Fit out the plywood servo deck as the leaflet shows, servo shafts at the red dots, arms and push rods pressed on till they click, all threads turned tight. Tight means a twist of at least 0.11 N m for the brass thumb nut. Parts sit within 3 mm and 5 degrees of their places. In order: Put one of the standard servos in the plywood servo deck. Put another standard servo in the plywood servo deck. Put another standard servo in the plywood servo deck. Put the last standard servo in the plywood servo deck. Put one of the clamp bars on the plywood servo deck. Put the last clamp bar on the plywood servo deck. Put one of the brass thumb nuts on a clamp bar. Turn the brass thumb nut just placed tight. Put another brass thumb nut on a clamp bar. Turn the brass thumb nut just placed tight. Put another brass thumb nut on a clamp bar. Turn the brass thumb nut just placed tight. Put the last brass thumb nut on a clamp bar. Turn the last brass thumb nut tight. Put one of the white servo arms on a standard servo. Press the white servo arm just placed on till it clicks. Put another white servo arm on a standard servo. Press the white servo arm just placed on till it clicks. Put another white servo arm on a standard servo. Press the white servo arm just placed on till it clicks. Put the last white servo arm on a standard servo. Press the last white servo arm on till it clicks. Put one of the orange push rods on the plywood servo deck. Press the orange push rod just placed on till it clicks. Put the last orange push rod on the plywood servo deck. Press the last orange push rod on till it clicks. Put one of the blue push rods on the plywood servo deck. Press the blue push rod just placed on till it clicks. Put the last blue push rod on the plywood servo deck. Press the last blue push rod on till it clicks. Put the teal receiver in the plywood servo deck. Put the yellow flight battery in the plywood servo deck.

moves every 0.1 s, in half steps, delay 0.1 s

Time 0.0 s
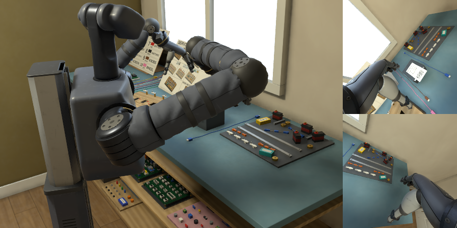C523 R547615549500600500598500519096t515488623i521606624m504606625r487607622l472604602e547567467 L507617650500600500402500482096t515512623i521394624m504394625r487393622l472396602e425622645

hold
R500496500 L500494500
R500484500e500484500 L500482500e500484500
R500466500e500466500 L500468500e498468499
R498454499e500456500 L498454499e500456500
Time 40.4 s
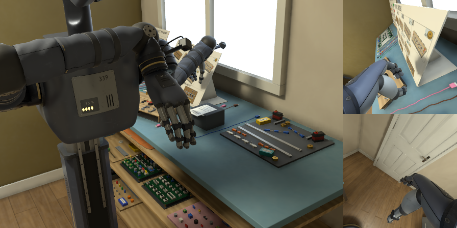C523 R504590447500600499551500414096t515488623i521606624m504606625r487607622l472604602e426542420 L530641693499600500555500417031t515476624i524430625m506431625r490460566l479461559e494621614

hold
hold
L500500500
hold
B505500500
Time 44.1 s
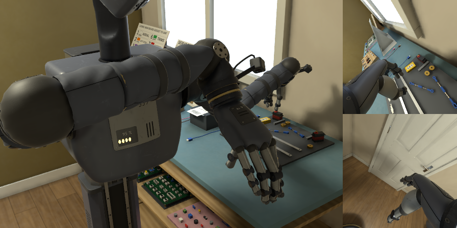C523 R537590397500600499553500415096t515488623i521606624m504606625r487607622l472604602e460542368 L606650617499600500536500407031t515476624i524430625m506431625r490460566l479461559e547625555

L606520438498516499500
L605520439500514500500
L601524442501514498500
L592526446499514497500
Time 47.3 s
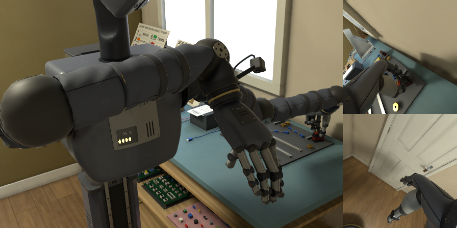C523 R537590397500600499553500415096t515488623i521606624m504606625r487607622l472604602e460542368 L644670594500600501517501401017t515471625i524438626m507438625r490460566l479461559e571621541

Lt500494498i499502499m500502499r500500499l500500499
Lt501489497i499504498m499503498r500500497l500500497
Lt501488496i499505498m499505497l501500497
Lr500500497
Lt501489497i499507498m500506498r500500497l501499498
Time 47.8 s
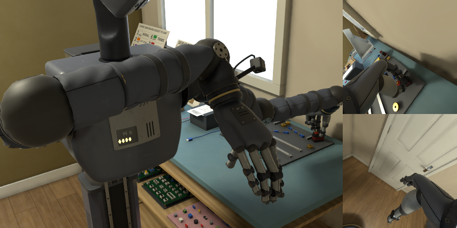C523 R537590397500600499553500415096t515488623i521606624m504606625r487607622l472604602e460542368 L644670594500600501517501401016t515469624i523438625m506438625r490460563l479461557e571621541

Ll500500498
Lr500500497l500500498
Lm500505498r500500497l500500498
hold
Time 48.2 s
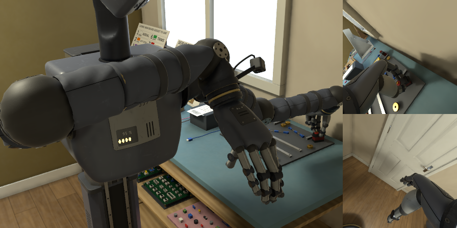C523 R537590397500600499553500415096t515488623i521606624m504606625r487607622l472604602e460542368 L644670594500600501517501401015t515469624i523439625m506439625r490460561l479460555e571621541

L500496500i500506499r500499497l500499498
L500490500
L500482500
L498470499t500488497r499499499l500499499
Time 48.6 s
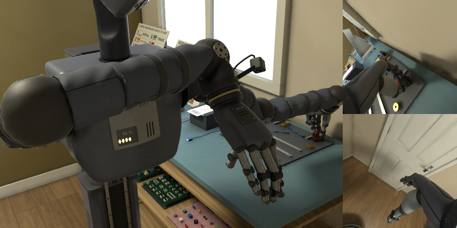C523 R537590397500600499553500415096t515488623i521606624m504606625r487607622l472604602e460542368 L644669594500600501517501401015t515469624i524439626m506439625r490459557l478459552e571621541

L498454499
L495442501502502501500e491490518
L489436503502506501500t501488497r500498499
L475438503500516500500
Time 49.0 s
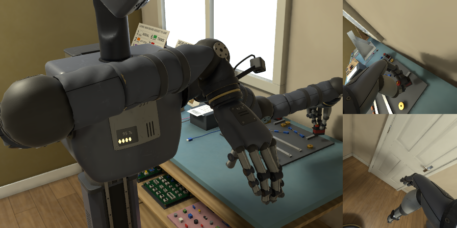C523 R537590397500600499553500415096t515488623i521606624m504606625r487607622l472604602e460542368 L643660594500600501517501401015t515469624i524439626m507438625r490458556l478458551e570620543

L453446504498528499500
L426460506499542502500
L403468509499554502500
L389474510500564500500e361540533
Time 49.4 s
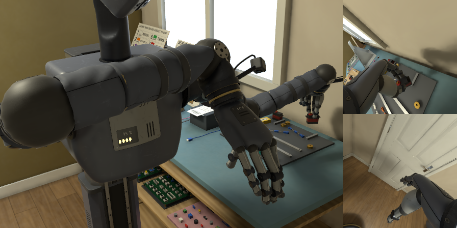C523 R537590397500600499553500415096t515488623i521606624m504606625r487607622l472604602e460542368 L634649595500600501497501400015t515469624i524439626m507438625r490457556l478458551e558625549

L383476511500568500500
L382476510500568500500
L382478510499568502500
L383478511499570502500
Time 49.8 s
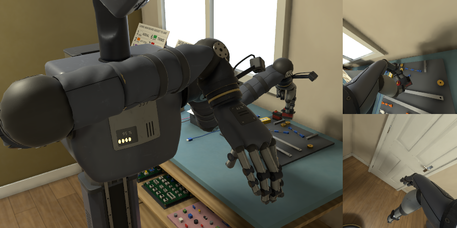C523 R537590397500600499553500415096t515488623i521606624m504606625r487607622l472604602e460542368 L610643597500600501450501413015t515469624i524439626m507438625r490457556l478458551e528632554

L383478511498570499500
L383478511498568499500t502488497i498506498e408494486
L383480511497568501500e427492486
L392484509497566501500e433480495
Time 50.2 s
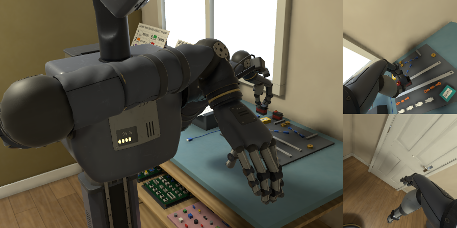C523 R537590397500600499553500415096t515488623i521606624m504606625r487607622l472604602e460542368 L584638600500600502414501448015t515469624i524439626m507438625r490457556l478458551e504630554

L403484509497558501500e441472501
L425486508497544501500
L449492504497530501500
L473496502498518499500
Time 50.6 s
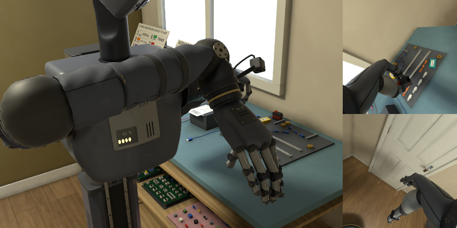C523 R537590397500600499553500415096t515488623i521606624m504606625r487607622l472604602e460542368 L564634602500600501401500488015t515469624i523439626m506438625r490457556l478458551e491625553

L490500501
L497500501497502501500
hold
hold
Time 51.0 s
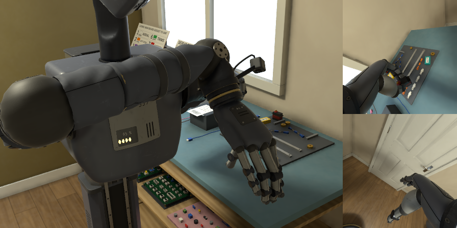C523 R537590397500600499553500415096t515488623i521606624m504606625r487607622l472604602e460542368 L560634602501600500400501496015t515469624i523439626m506438625r490457556l478458551e489624554

B498500500
B492500500
B484500500
B474500500
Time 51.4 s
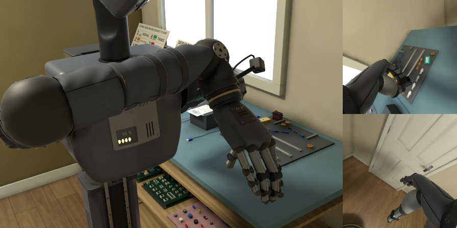C523 R536590398500600500553500415096t515488623i521606624m504606625r487607622l472604602e459542369 L560634602500600500400500496015t515469624i523439626m506438625r490457556l478458551e489624555

B466500500
B458500500
B451500499
B444500499
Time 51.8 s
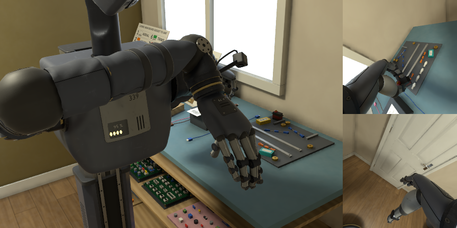C523 R529590410500600500553500415096t515488623i521606624m504606625r487607622l472604602e452542381 L552634615500600500400500496015t515469624i523439626m506438625r490457556l478458551e481624567

B439500500
B435500500
B432500500
B430500500
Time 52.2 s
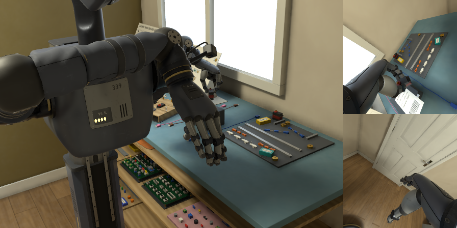C523 R515590432500600500553500415096t515488623i521606624m504606625r487607622l472604602e439542403 L538634636500600500400500496015t515469624i523439626m506438625r490457556l478458551e468624588

B429500501
B429500501
B430500500
B433500500
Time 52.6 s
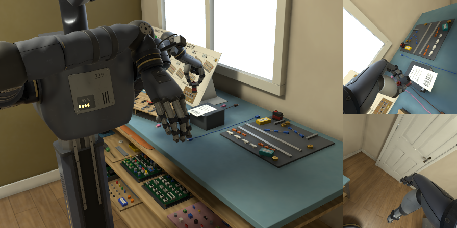C523 R499590458500600499553500415096t515488623i521606624m504606625r487607622l472604602e423542428 L522634662500600500400500496015t515469624i523439626m506438625r490457556l478458551e452624614

B437500500
B442500500
B448500500
B454500500
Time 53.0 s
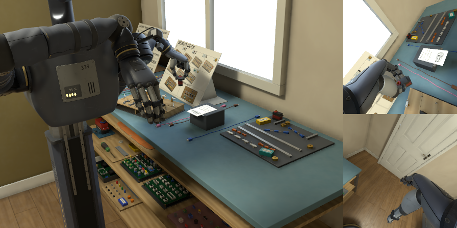C523 R485590481500600499553499415096t515488623i521606624m504606625r487607622l472604602e408542452 L508634686500600500400500496015t515469624i523439626m506438625r490457556l478458551e437624637

B461500500
B469500500
B478500501
B487500500
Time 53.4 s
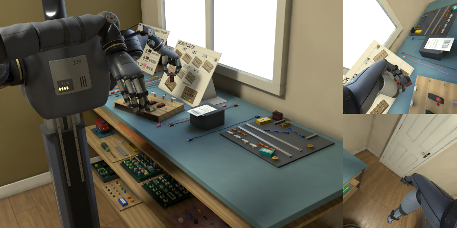C523 R475589496500600499553499415096t515488623i521606624m504606625r487607622l472604602e399542466 L498634701501600500400501496015t515469624i523439626m506438625r490457556l478458551e428624652

hold
hold
hold
hold
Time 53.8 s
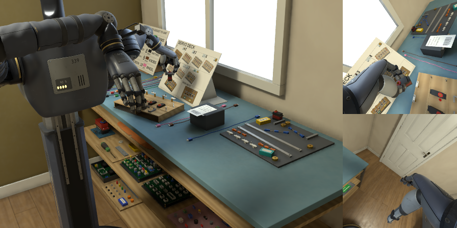C523 R474590499500600499553499415096t515488623i521606624m504606625r487607622l472604602e397542469 L497634703501600500400500496015t515469624i523439626m506438625r490457556l478458551e426624655

hold
hold
hold
hold
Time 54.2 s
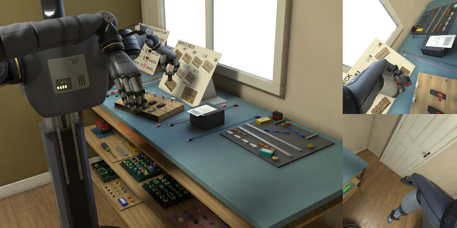C523 R474590499500600499553500415096t515488623i521606624m504606625r487607622l472604602e397542469 L497634703500600500400500496015t515469624i523439626m506438625r490457556l478458551e426624655

L492504502500506500500
L481508505500514500500
L462516509500524500500
L443524510500536500500
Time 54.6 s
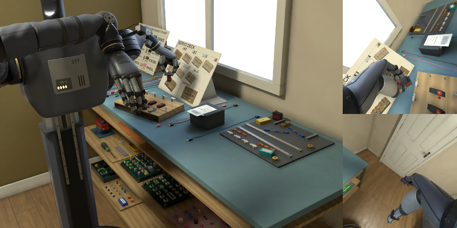C523 R474590498500600499553500415096t515488623i521606624m504606625r487607622l472604602e397542469 L495635703500600500400500501015t515469624i523439626m506438625r490457556l478458551e426623655

L422532509500550500500e495500497
L408538509500558500500e504504498
L408542509500558500500e499496502
L410542509499556502500e494488506
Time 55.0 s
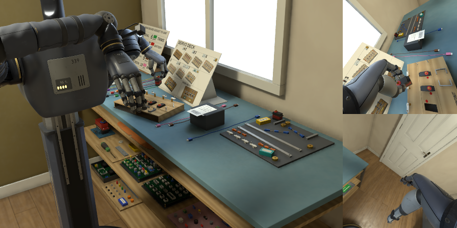C523 R474590498500600499553500415096t515488623i521606624m504606625r487607622l472604602e397542469 L479641705501600500406501534015t515469624i523439626m506438625r490457556l478458551e424623654

L426540506499546502500e496490507
L446540505502534501500
L470542503502520501500
L486542501499508502500e508510495
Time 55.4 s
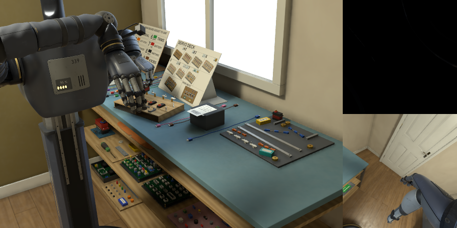C523 R474590498500600499553500415096t515488623i521606624m504606625r487607622l472604602e397542469 L464650707501600500423501564015t515469624i523439626m506438625r490457556l478458551e423621655

L496538500499502502500e512514496
L500532500
L500522500
L500514500
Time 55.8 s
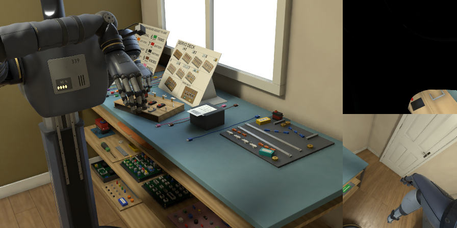C523 R474590498500600499553500415096t515488623i521606624m504606625r487607622l472604602e397542469 L462659707500600500425501567015t515469624i523439626m506438625r490457556l478458551e424623654

hold
hold
hold
hold
hold
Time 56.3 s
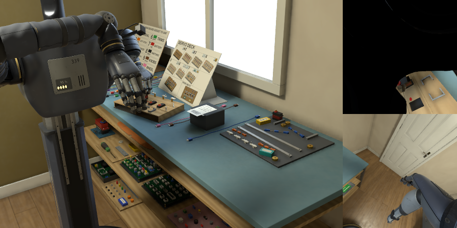C523 R474590498500600499553500415096t515488623i521606624m504606625r487607622l472604602e397542469 L462660707500600500425500567015t515469624i523439626m506438625r490457556l478458551e424624653

L500502500501500503500
L500504500500500504500
L503508499500500504500
L503510499498500503500e498494503
L500510500
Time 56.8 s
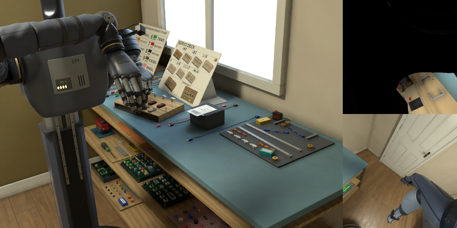C523 R474590498500600499553500415096t515488623i521606624m504606625r487607622l472604602e397542469 L462661707498600500425498567015t515469624i523439626m506438625r490457556l478458551e424624654

L497510501499500502500
L498508499
L501506498
hold
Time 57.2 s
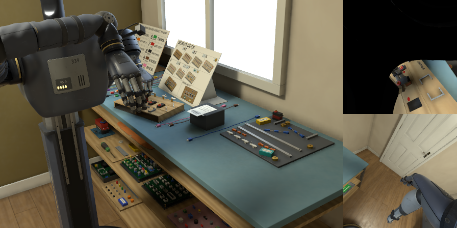C523 R474590498500600499553500415096t515488623i521606624m504606625r487607622l472604602e397542469 L462663707496600499425498567015t515469624i523439626m506438625r490457556l478458551e424623654

hold
hold
L500506500
L500512500
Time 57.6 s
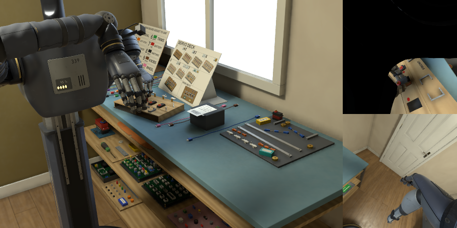C523 R474590498500600499553500415096t515488623i521606624m504606625r487607622l472604602e397542469 L462664707496600499425498567015t515469624i523439626m506438625r490457556l478458551e424623654

L500518500
L500522500
L500518500
L500510500
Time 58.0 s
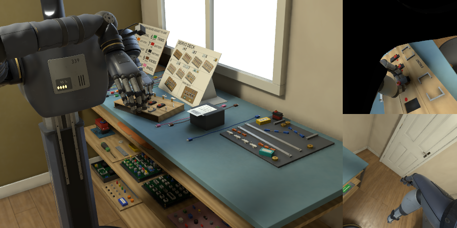C523 R474590498500600499553500415096t515488623i521606624m504606625r487607622l472604602e397542469 L462668707496600499425498567015t515469624i523439626m506439625r490457556l478458551e425624653

hold
hold
Lm499504499
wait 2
Lt501494499i500503499m500502500
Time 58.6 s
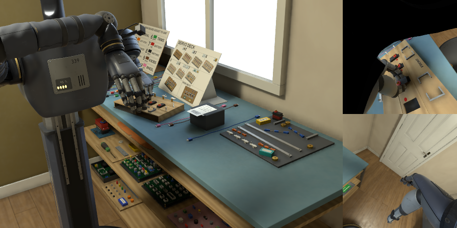C523 R474590498500600499553500415096t515488623i521606624m504606625r487607622l472604602e397542469 L462669707497600499425498567015t515469624i523439626m506439625r490457556l478458551e425624653

Lt501500500i500501500m501500500
Lt500501500i500498500m501498500
Lt500502500i500497500m500497500
Lt500503500i500495500m500495500
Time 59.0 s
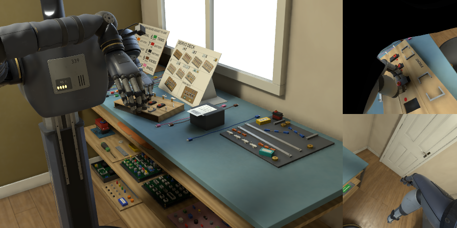C523 R474590498500600499553500415096t515488623i521606624m504606625r487607622l472604602e397542469 L462669707497600499425498567017t515472625i523439626m506438625r490457556l478458551e425624653

Lt500506499i500491500m500492500r500501502l500501501
L500502500t500506499i500490500m500491500r500504503l500502504
Lt500503500i500491500m500492501r500501505l500501503
Lr500501503l501501505
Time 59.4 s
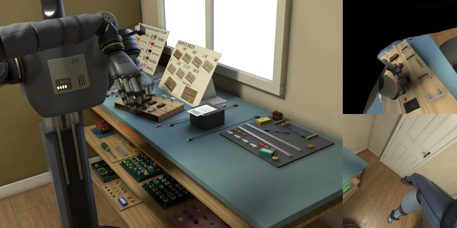C523 R474590498500600499553500415096t515488623i521606624m504606625r487607622l472604602e397542469 L462669707496600499425498567029t515476624i523432625m506432625r490458557l478459552e425624653

Lt500499500i501496500m500496501r500499505
Li501498500r500501505l501501504
Li501500500r500501505
Li500501500r500500502
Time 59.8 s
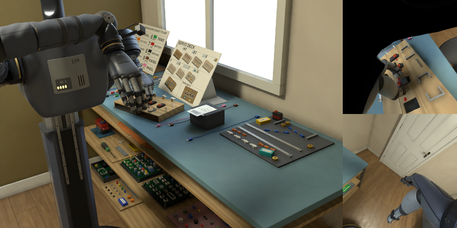C523 R474590498500600499553500415096t515488623i521606624m504606625r487607622l472604602e397542469 L462669707497600499425498567034t515477624i524426625m506429625r490459563l479461558e425624653

Li500502500m500498501r500500501l500500501
Li500503500
L500498500t500502500i500500501m500496501
L500494500
L500482500i500499500m500496501
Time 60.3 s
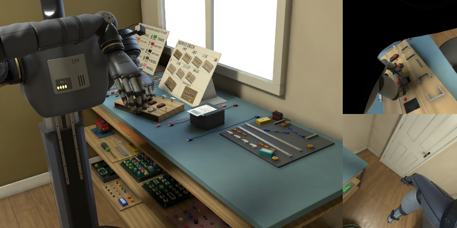C523 R474590498500600499553500415096t515488623i521606624m504606625r487607622l472604602e397542469 L462669707497600499425498567035t515477624i524428626m506427625r490460566l478461559e425624653

L500464500m500501500
L509452496500498500500m500503499
L526448492500492500500
L550458486500486500500m500502500
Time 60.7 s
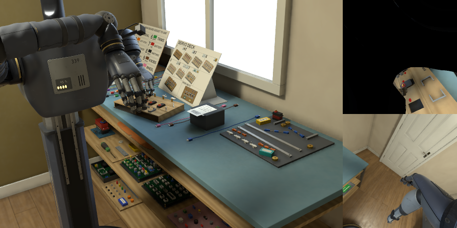C523 R474590498500600499553500415096t515488623i521606624m504606625r487607622l472604602e397542469 L464661706496600499425498566036t515478624i524428625m506427625r490460566l478461559e424623654

L572472481500478500500e505510496
L593486474502472501500
L605494470503468499500
L612498470501466498500
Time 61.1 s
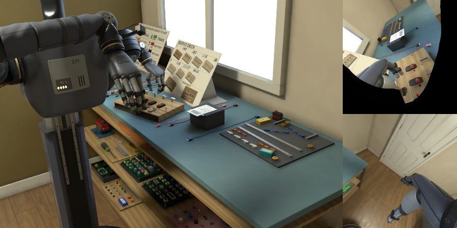C523 R474590498500600499553500415096t515488623i521606624m504606625r487607622l472604602e397542469 L480655702496600499414497552035t515478624i524428625m506428625r490460566l479461559e425625653

L612500470501466498500
L613502468501466498500
L613502468501466498500e563538485
L613500468501466498500e572538481
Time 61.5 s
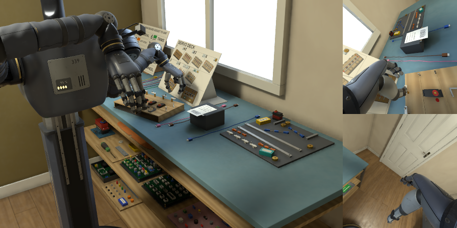C523 R474590498500600499553500415096t515488623i521606624m504606625r487607622l472604602e397542469 L504656695496600499404497528035t515478624i524428625m506428625r490460566l479461559e434632651

L613500468501466498500e570532484
L612502470503466499500e566522488
L612502470503466499500e560512494
L613500468501468498500
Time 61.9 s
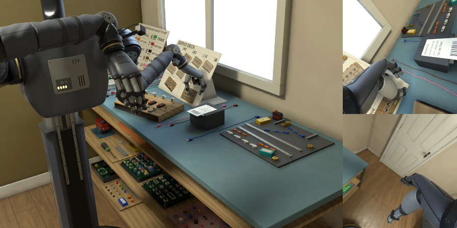C523 R474590498500600499553500415096t515488623i521606624m504606625r487607622l472604602e397542469 L526656689497600499400497506035t515478624i524428625m506428625r490460566l479461559e449639648

L611500467501468498500
L605500470501468498500
L593500474501472498500
L572500478501478498500
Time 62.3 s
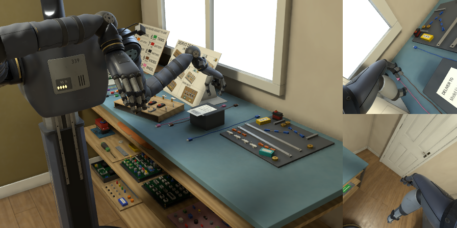C523 R474590498500600499553500415096t515488623i521606624m504606625r487607622l472604602e397542469 L552656682498600499402498480035t515478624i524427625m506428625r490460566l479461559e464640646

L549500485502484501500
L526500492502492501500
L509500496
hold
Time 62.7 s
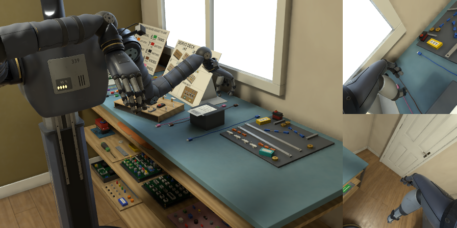C523 R474590498500600499553500415096t515488623i521606624m504606625r487607622l472604602e397542469 L561656679497600499405497470035t515478624i524427625m506428625r490460566l479461559e474640645

hold
hold
B504500500
B515500500
L501500498 B530500500
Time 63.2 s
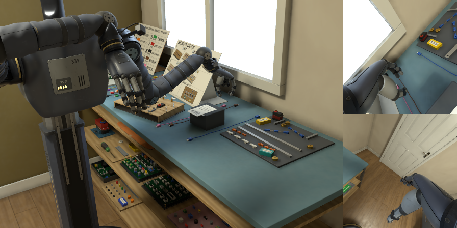C523 R474589498500600499553499415096t515488623i521606624m504606625r487607622l472604602e398542468 L562656679498600499404498470035t515478624i524427625m506428625r490460566l479461559e474640644

B543500499
B553500499
B557500499
B555500499
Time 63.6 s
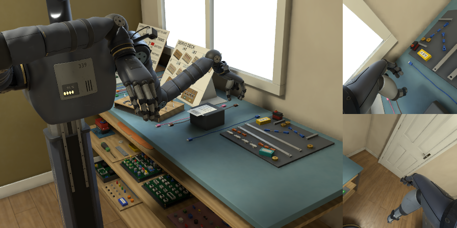C523 R483590484500600499553499415096t515488623i521606624m504606625r487607622l472604602e406542454 L571656664498600499404498471035t515478624i524427625m506428625r490460566l479461559e483640630

B547500499
B536500500
B521500500
hold
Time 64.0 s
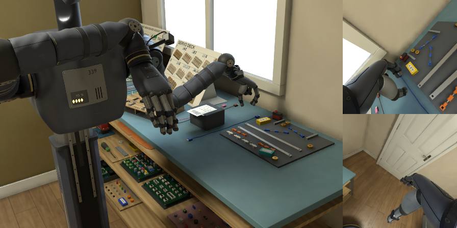C523 R495590464499600500553500415096t515488623i521606624m504606625r487607622l472604602e417542437 L583656645497600500404497471035t515478624i524427625m506428625r490460566l479461559e494640612

hold
hold
hold
hold
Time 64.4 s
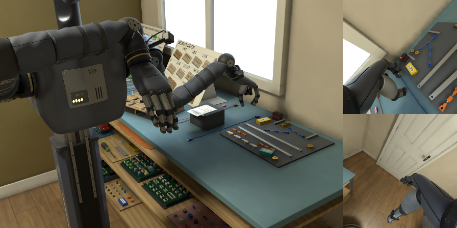C523 R494589465500600499553499415096t515488623i521606624m504606625r487607622l472604602e418542435 L582656646498600499404498471035t515478624i524427625m506428625r490460566l479461559e495640611

hold
hold
hold
hold
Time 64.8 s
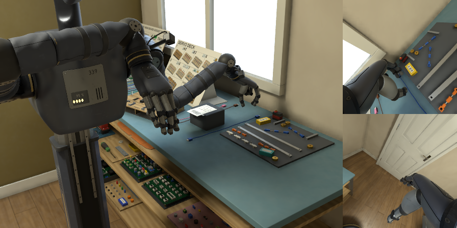C523 R494590465500600499553500415096t515488623i521606624m504606625r487607622l472604602e418542435 L583656645498600500404497471035t515478624i524427625m506428625r490460566l479461559e495640611

hold
L511500502500496500500t500499500i500501500m500501500
L523500505501492498500t500495499i499503499m500503499r500500499l500500499
L544500508501488498500t500499500i500501500m500501500r500500501l501500500
